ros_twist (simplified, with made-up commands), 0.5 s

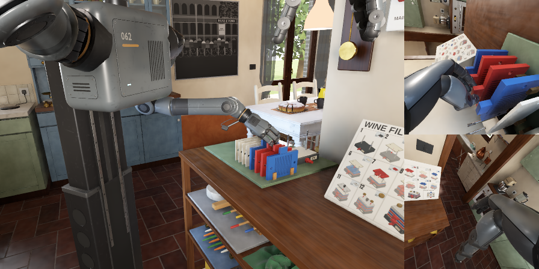R 554 -145 522, 0 0 -100, 100 0 0, 96, tips 17 -13 122, 29 106 123, 6 107 125, -18 107 121. L 378 458 140, 44 55 -71, -78 63 0, 14, tips 17 -32 123, 25 -62 125, 6 -62 124, -14 -63 121. Base. Camera 569 -582 499, -42 86 -30, 90 43 -3

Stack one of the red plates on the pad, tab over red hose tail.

right_twist: {linear: {x: 0.000, y: 0.000, z: 0.000}, angular: {x: 0.00, y: 0.00, z: 0.00}}
right_gripper: {position: 0.096}
right_thumb: {thumb_x: 0.000, thumb_y: 0.000, thumb_z: 0.000}
right_index: {index_x: 0.000, index_y: 0.000, index_z: 0.000}
right_middle: {middle_x: 0.000, middle_y: 0.000, middle_z: 0.000}
right_ring: {ring_x: 0.000, ring_y: 0.000, ring_z: 0.000}
left_twist: {linear: {x: -0.008, y: 0.007, z: -0.017}, angular: {x: 0.00, y: 0.00, z: 0.00}}
left_gripper: {position: 0.014}
left_thumb: {thumb_x: 0.000, thumb_y: 0.000, thumb_z: 0.000}
left_index: {index_x: 0.000, index_y: 0.000, index_z: 0.000}
left_middle: {middle_x: 0.000, middle_y: 0.000, middle_z: 0.000}
left_ring: {ring_x: 0.000, ring_y: 0.000, ring_z: 0.000}
cmd_vel: {linear: {x: 0.000, y: 0.000}, angular: {z: 0.000}}
